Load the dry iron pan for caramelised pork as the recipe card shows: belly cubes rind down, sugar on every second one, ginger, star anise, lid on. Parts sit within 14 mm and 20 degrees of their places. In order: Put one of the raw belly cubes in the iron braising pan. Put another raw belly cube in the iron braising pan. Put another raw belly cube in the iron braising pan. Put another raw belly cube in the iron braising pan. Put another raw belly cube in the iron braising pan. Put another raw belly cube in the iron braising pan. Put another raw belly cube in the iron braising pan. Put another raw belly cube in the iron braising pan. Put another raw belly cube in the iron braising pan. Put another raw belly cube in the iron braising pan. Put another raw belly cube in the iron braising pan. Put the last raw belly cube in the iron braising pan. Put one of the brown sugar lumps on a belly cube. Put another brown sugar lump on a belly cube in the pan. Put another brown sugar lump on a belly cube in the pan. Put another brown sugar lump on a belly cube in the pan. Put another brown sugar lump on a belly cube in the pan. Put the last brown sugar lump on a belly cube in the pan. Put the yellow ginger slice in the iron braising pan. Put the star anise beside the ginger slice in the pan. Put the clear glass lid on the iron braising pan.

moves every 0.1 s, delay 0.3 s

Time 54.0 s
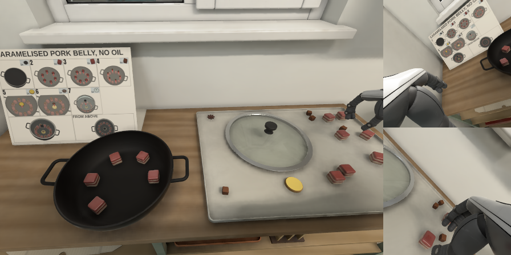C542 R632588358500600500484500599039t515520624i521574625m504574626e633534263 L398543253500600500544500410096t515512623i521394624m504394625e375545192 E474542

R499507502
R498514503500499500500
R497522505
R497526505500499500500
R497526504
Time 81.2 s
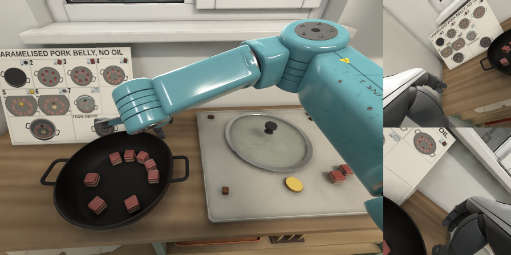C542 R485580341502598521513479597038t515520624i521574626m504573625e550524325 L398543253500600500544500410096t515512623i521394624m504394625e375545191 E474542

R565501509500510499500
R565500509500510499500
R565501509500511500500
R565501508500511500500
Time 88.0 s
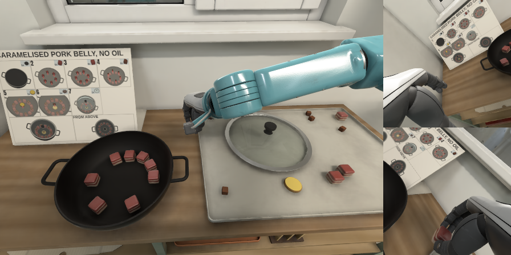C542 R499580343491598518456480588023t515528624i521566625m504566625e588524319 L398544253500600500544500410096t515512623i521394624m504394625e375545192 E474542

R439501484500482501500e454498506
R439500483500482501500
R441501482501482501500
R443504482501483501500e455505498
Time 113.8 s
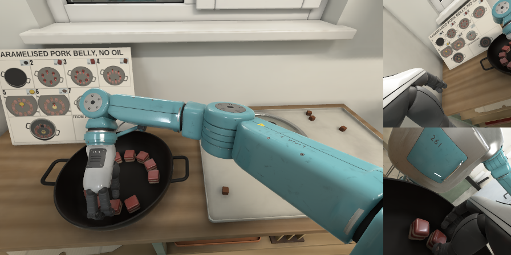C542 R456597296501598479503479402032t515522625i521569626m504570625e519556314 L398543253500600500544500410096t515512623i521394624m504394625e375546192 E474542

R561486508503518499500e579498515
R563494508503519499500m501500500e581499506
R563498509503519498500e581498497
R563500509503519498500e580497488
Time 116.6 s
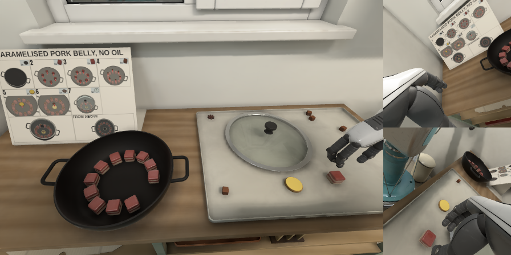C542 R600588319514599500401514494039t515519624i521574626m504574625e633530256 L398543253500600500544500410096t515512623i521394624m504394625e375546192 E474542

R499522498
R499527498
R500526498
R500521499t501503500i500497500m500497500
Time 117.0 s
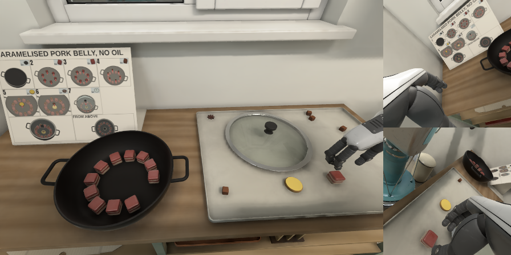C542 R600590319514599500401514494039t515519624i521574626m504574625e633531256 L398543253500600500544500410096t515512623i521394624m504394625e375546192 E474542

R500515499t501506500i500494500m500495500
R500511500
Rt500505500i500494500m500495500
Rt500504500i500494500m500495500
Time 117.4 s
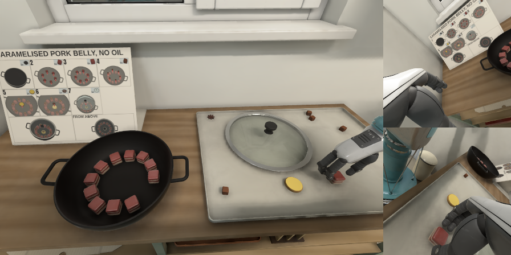C542 R600601318514599500401514494038t515520624i521573626m504573625e633531257 L398543253500600500544500410096t515512623i521394624m504394625e375546192 E474542

Rt500501500i500499500m500495500
R500499500t500503499i500498499m500500499
R500491500t500508498i500495498m500499499
R499479500t501513497i500492498m500498499
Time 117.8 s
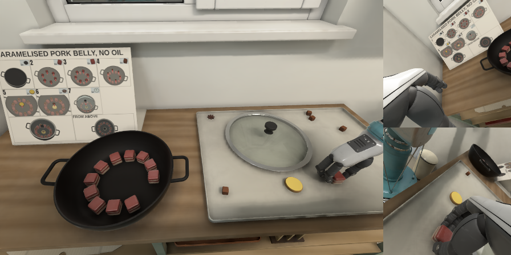C542 R600604318514599500401514494027t515525625i521567626m504567625e633532258 L398543253500600500544500410096t515512623i521394624m504394625e375546192 E474542

R492465500501501500500t501514497i500491498m500496499
R483457501500502500500e500499496
R467460502500504500500i499491498m500495499
R453469503500505500500
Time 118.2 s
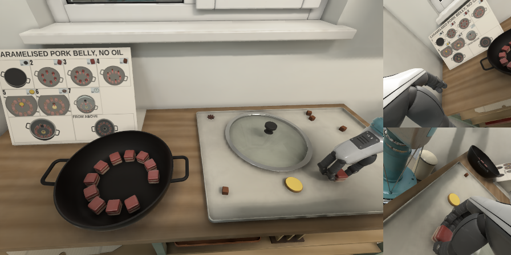C542 R600599318514599500401514494025t515526624i521566625m504567625e633531257 L398543253500600500544500410096t515512623i521394624m504394625e375546192 E474542

R444481502500506500500
R440489502500507501500
R439495501500508501500
R439499500500508501500
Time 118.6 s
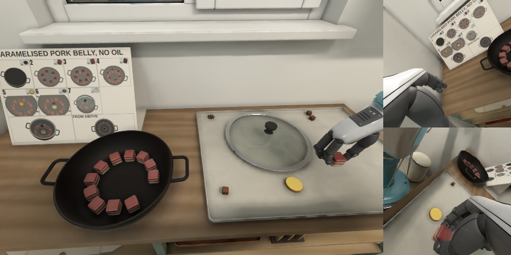C542 R587583319515599500401515500024t515527624i521566626m504566625e633530258 L398543253500600500544500410096t515512623i521394624m504394625e375546192 E474542

R439500499500508501500
R438500498500507501500
R438500497500507501500
R439500497500508501500
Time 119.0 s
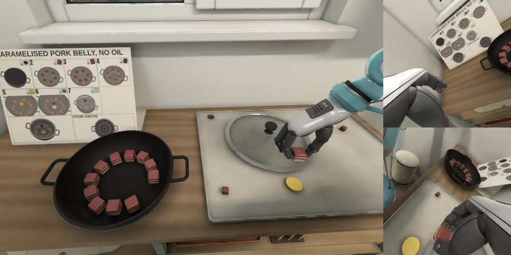C542 R561580319515599499402515510023t515527624i521566626m504566626e631532272 L398543253500600500544500410096t515512623i521394624m504394625e375546192 E474542

R439500495500508501500e458523557
R439500494500508501500
R439499493500508500500
R439500492500508501500
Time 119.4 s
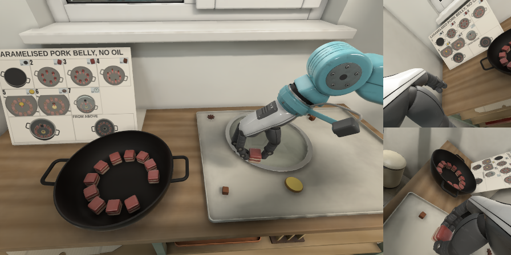C542 R535580317514599497403515521023t515527624i521566626m504566626e619542296 L398543253500600500544500410096t515512623i521394624m504394625e375546192 E474542

R439500491501507501500
R440502490501507501500
R441503489500507500500e433502520
R444505489500507500500e437500512
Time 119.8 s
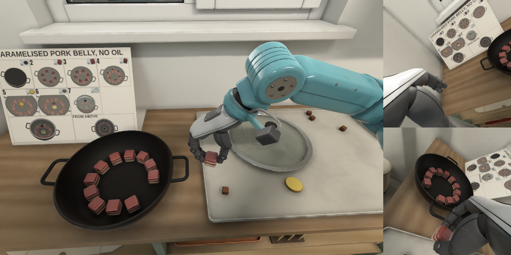C542 R509580314514599495406515532023t515527624i521566626m504566626e595549317 L398543253500600500544500410096t515512623i521394624m504394625e375546192 E474542

R452507490500506501500e448502506
R462509492500505501500e460504501
R475512495
R487511497500501501500
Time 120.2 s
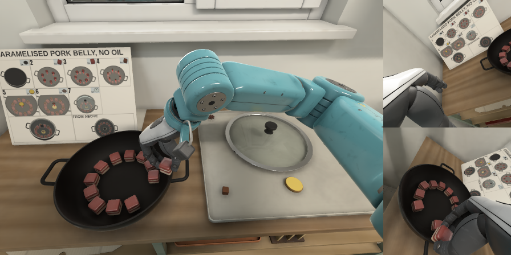C542 R484581309514599494410515541023t515527624i521566626m504566626e566551326 L398543253500600500544500410096t515512623i521394624m504394625e375546192 E474542

R495507498500501501500
hold
R500501500
hold
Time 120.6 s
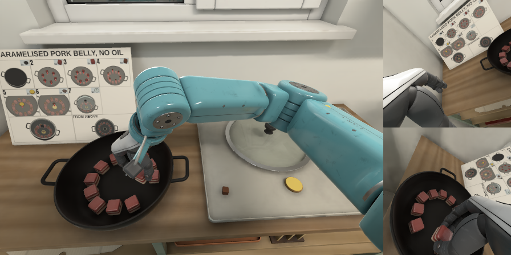C542 R472586307513599493412514545023t515527624i521566626m504566626e553553326 L398543253500600500544500410096t515512623i521394624m504394625e375546192 E474542

hold
hold
R500506500
R500513500
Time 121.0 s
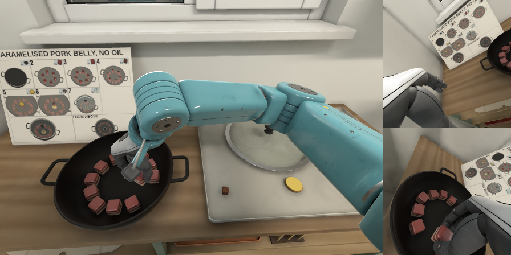C542 R472587306512599493412514546023t515527624i521566626m504566626e553553326 L398543253500600500544500410096t515512623i521394624m504394625e375546192 E474542

R500522500
R500527501
R500527500
R501523500
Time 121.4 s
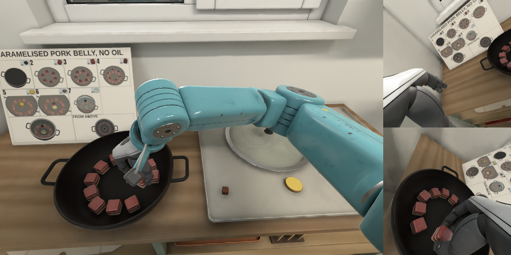C542 R472590306512599493412514546023t515527624i521566626m504566626e554555326 L398543253500600500544500410096t515512623i521394624m504394625e375546192 E474542

R500517500
R500512500t501509498i500493498m500497498
R500506500t500503499i500498499m500499499
R500503500t500499500i500501500m500501500
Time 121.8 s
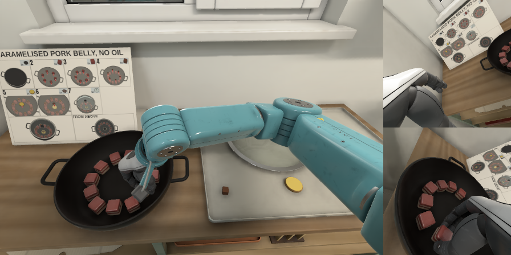C542 R472601307512599493412514546023t515527624i521566626m504566626e555561324 L398543253500600500544500410096t515512623i521394624m504394625e375546192 E474542

Rt500499500i500501500m500501500
R500499500t500499500i500502500m500502500
R500493500t500498500i500502500m500503500
R500485500t500495500i500506500m500505500
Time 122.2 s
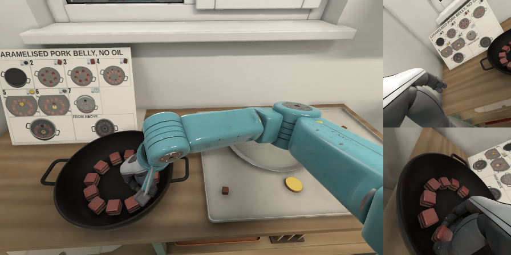C542 R472603307512599493412514546026t515525624i521567626m504567625e556563324 L398543253500600500544500410096t515512623i521394624m504394625e375546192 E474542

R500475500t500496500i500505500e495484504
R500468500t500498500i500503500m500502500e495479505
R500469500
R500473500
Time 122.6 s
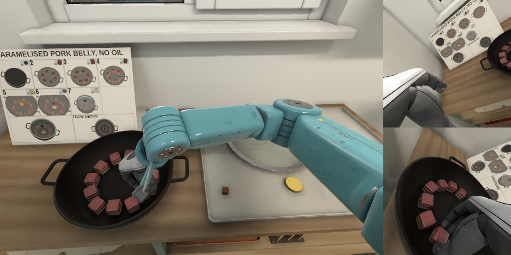C542 R472599307512599493412514546034t515522624i521571626m504571625e555562324 L398543253500600500544500410096t515512623i521394624m504394625e375546192 E474542

R500480500
R500487500
R500493500
hold
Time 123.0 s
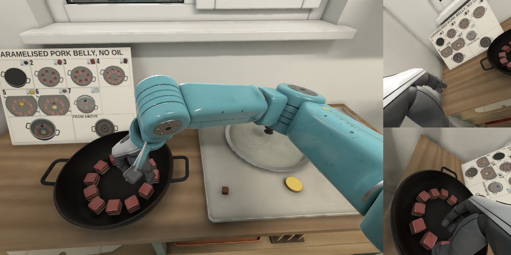C542 R472587307512599493412514546036t515521624i521573626m504572625e554554326 L398543253500600500544500410096t515512623i521394624m504394625e375546192 E474542

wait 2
Rt500499500i500501500m500499500
Rt500492501i499509501m500490494
Rt500481501i497521501m501475477
Rt500474500i495525500m501475462
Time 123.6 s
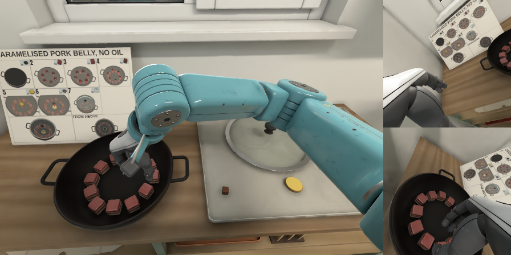C542 R472584307512599493412514546036t515521624i521573626m504572625e553552326 L398543253500600500544500410096t515512623i521394624m504394625e375546192 E474542

Rt500475498i495523497m503483460
Rt500484497m501494475
Ri499506498m500500488
Rm500500495
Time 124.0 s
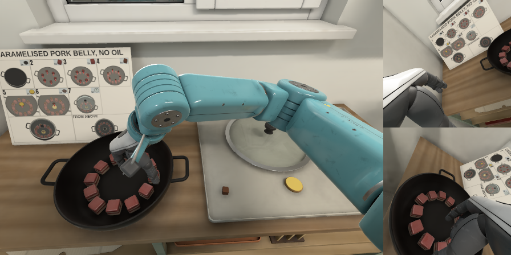C542 R472584307512599493412514546057t515499626i517596626m506546594e553552326 L398543253500600500544500410096t515512623i521394624m504394625e375546192 E474542

Rm500500497
R503499500500499500500t500509501i500491501
R510495500501496500500t501515502i500485502
R523493501501492501500t501516501i500484501
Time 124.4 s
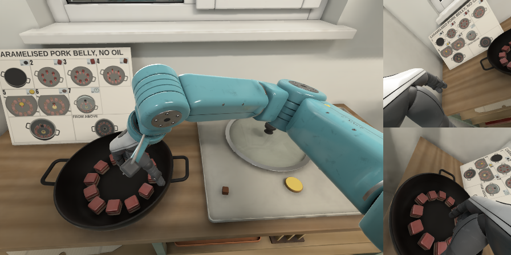C542 R472584307512599493412514546071t515488623i515605624m506544576e553552326 L398543253500600500544500410096t515512623i521394624m504394625e375546192 E474542

R541496503501485503500t500513500i500487500
R556500503501480504500t500511500i500489500
R564500503501477505500t500513500i500488500
R565501503501476504500t500513500i500488500
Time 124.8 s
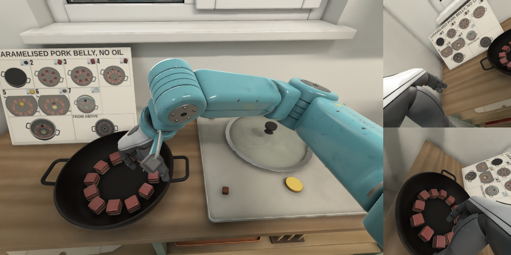C542 R479582307511599495408512538047t516504625i515589626m506543575e558551326 L398543253500600500544500410096t515512623i521394624m504394625e375546192 E474542

R564503503500477504500t500510500i500488500
R559505503499479504500t500509500i500495500
R550508503499482503500t500507500i500495500
R537511503499486502500t500503500
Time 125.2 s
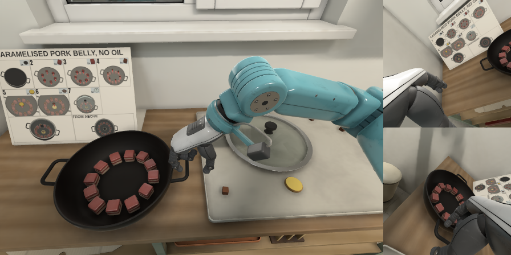C542 R505583309505600500400505506026t515518624i515575625m506543575e591553318 L398543253500600500544500410096t515512623i521394624m504394625e375546192 E474542

R522513502499492501500
R511512501500496501500t500505499i500493499m500500499
Rt500502500i500498500m500501500
Rt500501500i499500500
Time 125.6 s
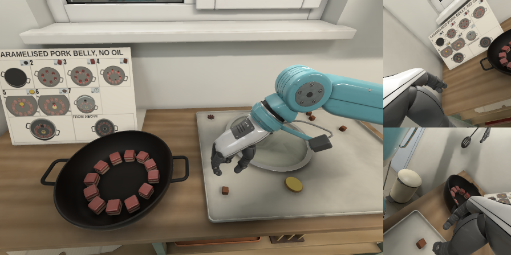C542 R524586310500600500402500482016t515525625i516569626m506543574e615547301 L398543253500600500544500410096t515512623i521394624m504394625e375546192 E474542

hold
hold
R498506499
R497514498
R496522497
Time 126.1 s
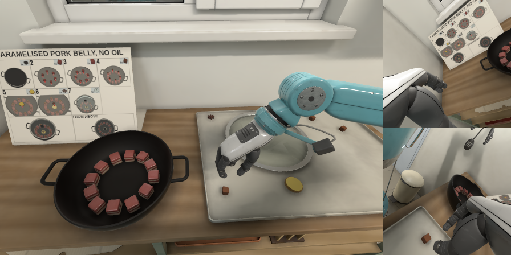C542 R525589310500600500402500480013t515527624i515567625m506544574e617546299 L398543253500600500544500410096t515512623i521394624m504394625e375546192 E474542

R495526497
R496526497
R498522499t500502500i500497500m500499500
R499516500t500505500i501495500
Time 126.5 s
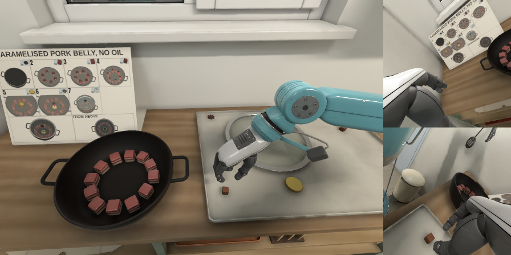C542 R524594309500600500402500480014t515527624i515567625m506544574e617548299 L398543253500600500544500410096t515512623i521394624m504394625e375546192 E474542

R500510500i501494500
R500505499t500504500i501494500
Rt500504500i500495500
R500500500t500504500i500498500
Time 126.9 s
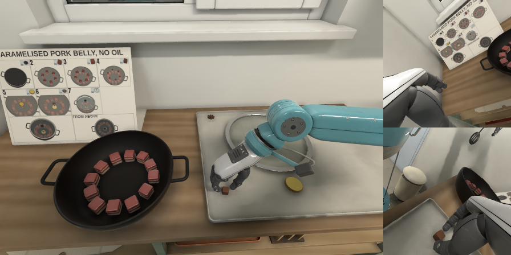C542 R523603309500600500402500480010t515529624i515565626m506543574e616551300 L398543253500600500544500410096t515512623i521394624m504394625e375546192 E474542

R500499500t500503499i500496499
R500491500t500506498i501492497m500500498
R499480500t501510497i502489496m500500497
R494466501t501510497m500500497e495492507
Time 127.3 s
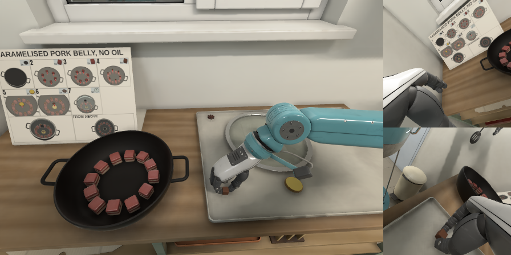C542 R523605309500600500402500480005t515532625i516561626m506543574e616551300 L398543253500600500544500410096t515512623i521394624m504394625e375546192 E474542

R486458503t501511497m500500497
R471460506i501491497m500500497
R457469509499499499500m500500497
R446481510
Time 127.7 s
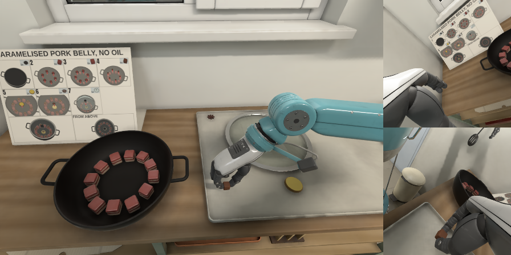C542 R522596309500600500402500481004t515532624i516559625m506543572e615549301 L398543253500600500544500410096t515512623i521394624m504394625e375546192 E474542

R442491510500499500500t502511497m500500497
R443498510501499501500e443505527
R446501510501499501500
R453503509m500500497
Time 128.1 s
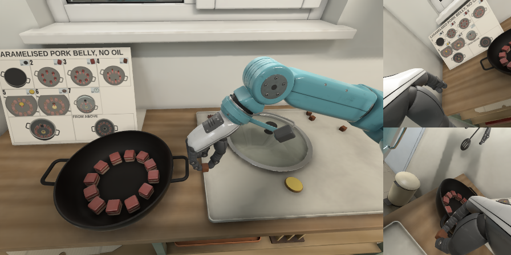C542 R505583312501600499402501479003t515532624i516559625m506543569e597553315 L398543253500600500544500410096t515512623i521394624m504394625e375546192 E474542

R462504507500499501500
R474506505
R484507503m500501498
R493505501501500500500
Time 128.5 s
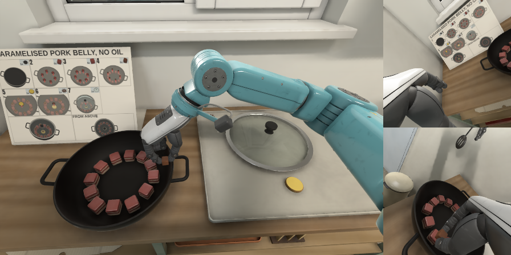C542 R483582315501600500402501478003t515532624i516559625m506544566e574555324 L399543253500600500544500410096t515512623i521394624m504394625e375545192 E474542

hold
hold
hold
hold
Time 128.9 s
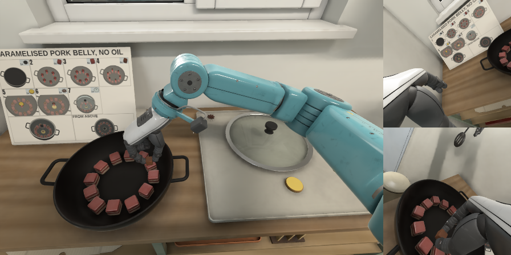C542 R475585316500600500403500477004t515532624i516559625m506544563e566556325 L399543253500600500544500410096t515512623i521394624m504394625e375545192 E474542

R500508501
R500517501
R500523501
R500525500
R501521500
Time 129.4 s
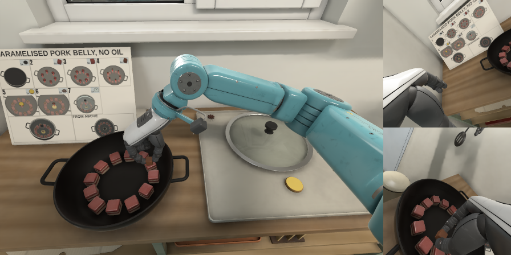C542 R475586317500600500403500477004t515532624i516559625m506545563e566557325 L399543253500600500544500410096t515512623i521394624m504394625e375545192 E474542

R501514500t502509497i501493498
R500507500t501503499i500498499
R499504500t500499500i500501500
Rt500498500i500501500
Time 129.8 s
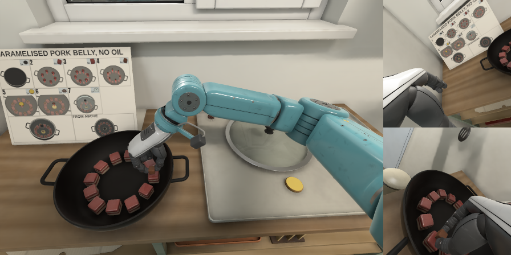C542 R475596317500600500403500477004t515532624i516559625m506545563e568561324 L399543253500600500544500410096t515512623i521394624m504394625e375545192 E474542

R500499500t500498500i500501500
R500490500t500498500i500502500
R502479500500501500500t500497500i500503500
R513468503500503500500i500503500m500500502
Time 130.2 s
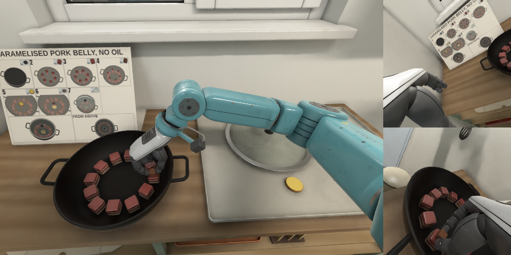C542 R475598317500600500403500477006t515531624i516561625m506545563e568563323 L399543253500600500544500410096t515512623i521394624m504394625e375545192 E474542

R527463508500506500500i499503500m500499505e525479500
R542470513500510500500t500498500i499504500m500499504e541481494
R552481515500512500500m500499507e552486487
R557491517499513500500m500500505e557490480
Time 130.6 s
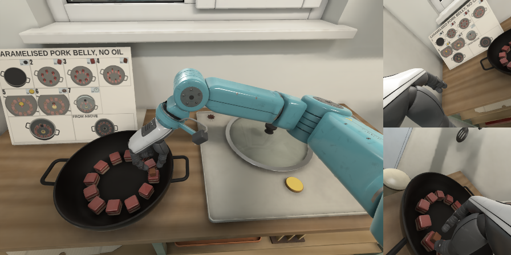C542 R477590317500600500402500479011t515528624i516563625m506545563e569559324 L399543253500600500544500410096t515512623i521394624m504394625e375545192 E474542

R559496518499514500500e556490474
R560498518500514499500m500500502e555488468
R560500517500514499500m500500502
R559500517500514500500m500500502
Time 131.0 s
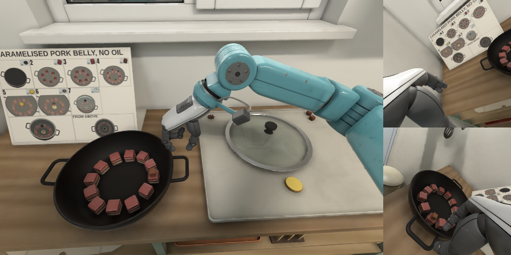C542 R497581324500600500400500496013t515527624i515568625m507543570e590552319 L398543253500600500544500410096t515512623i521394624m504394625e375546192 E474542

R559501518500514500500m500500502
R559500518499514499500
R559500518499514499500
R559500518500514500500
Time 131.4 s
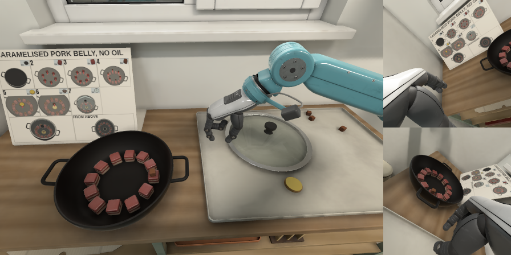C542 R523580332499600500401499517014t515526624i515568625m507543573e612547304 L398544253500600500544500410096t515512623i521394624m504394625e375546192 E474542

R559500518500514500500e518482463
R560500518500514499500e513486468
R559500518500514499500e509490474
R559500518500514499500e507490477
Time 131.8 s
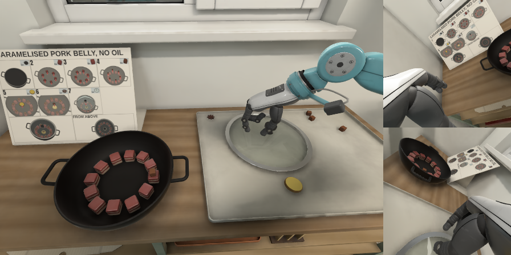C542 R548580340499600500407499537014t515526624i515568625m507543574e625537287 L398544253500600500544500410096t515512623i521394624m504394625e375546192 E474542

R559500518500514500500
R559501518500514500500
R559500517500514499500
R559500517500514499500
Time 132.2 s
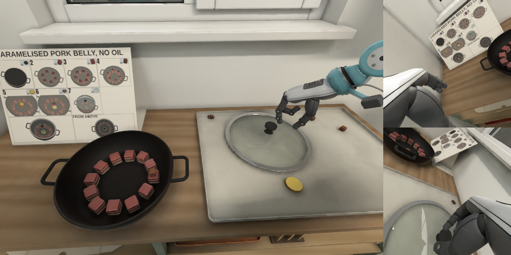C542 R573580348500600500417500555014t515526624i515568625m507543574e630532275 L398543253500600500544500410096t515512623i521394624m504394625e375546192 E474542

R560500518500514499500
R560501518500514499500
R559502518500514500500
R557505518500514500500
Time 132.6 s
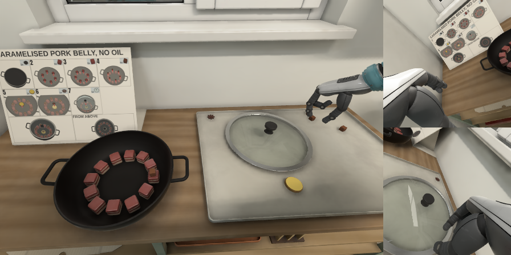C542 R599580355500600500430500571014t515526624i515568625m507543574e631530271 L398543253500600500544500410096t515512623i521394624m504394625e375546192 E474542

R555508517500514499500
R546512514500511499500
R536514512500509499500
R522515508500506499500
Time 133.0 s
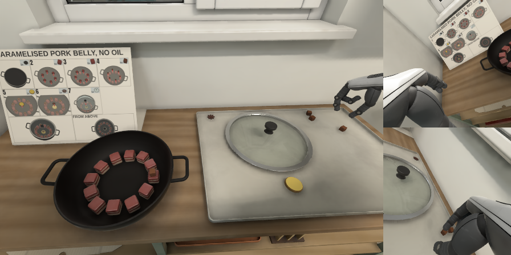C542 R624581363499600500446500584014t515526624i515568625m507543574e630532275 L398543253500600500544500410096t515512623i521394624m504394625e375546192 E474542

R511514504
R504509502
hold
hold
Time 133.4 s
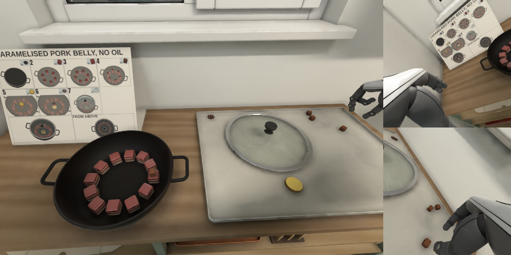C542 R640586368499600499458500591014t515526624i515568625m507543574e627536282 L398543253500600500544500410096t515512623i521394624m504394625e375546192 E474542

hold
R498506501
R497513502
R496522504
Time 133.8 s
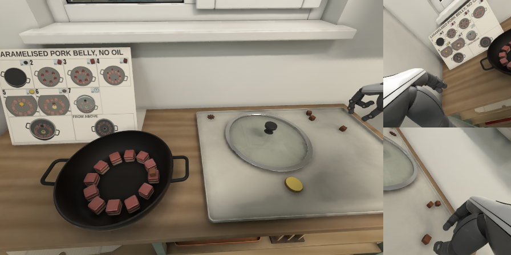C542 R641589369500600500458500591014t515526624i515568625m507543574e627537283 L398543253500600500544500410096t515512623i521394624m504394625e375546192 E474542

R496527504
R496526503
R498522502t500503500i500497500
R499516501t500505500i500495500
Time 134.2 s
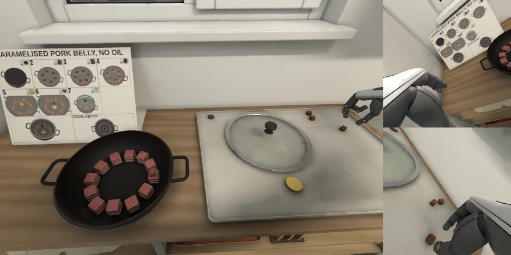C542 R640595370500600500458500591014t515526624i515568625m507543574e627538284 L398543253500600500544500410096t515512623i521394624m504394625e375546192 E474542

R500511500i500495500
Rt501504500i501495500
Rt501504500i501495500
R500500500500501500500t500504500i500495500
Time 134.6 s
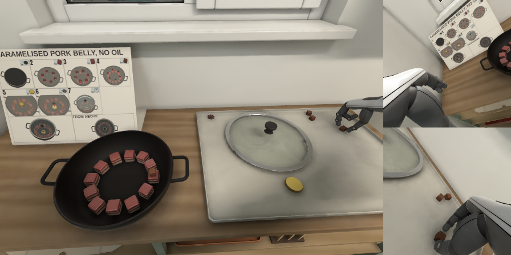C542 R639604370500600500458500591009t515530624i515564625m507543574e626540286 L398543253500600500544500410096t515512623i521394624m504394625e375546192 E474542

R500498500t500500499i500499500
R500490500t500504498i500495498
R498478500t501508498i502492497m500500497
R491463498500499500500t501510497i502490496
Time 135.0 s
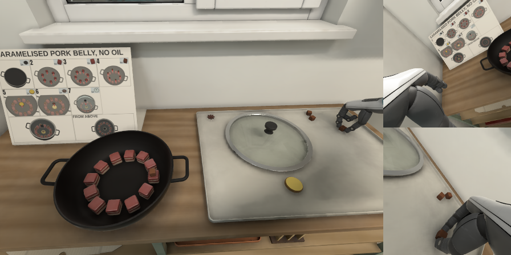C542 R639604370500600500459500591004t515532625i515561626m507543574e626540286 L398543253500600500544500410096t515512623i521394624m504394625e375546192 E474542

R481453496500498500500i501491497m500500497
R465457493500496500500t501510497i501491497m500500497
R451468490500494500500m500500497e507490480
R442481488500493500500m500500497
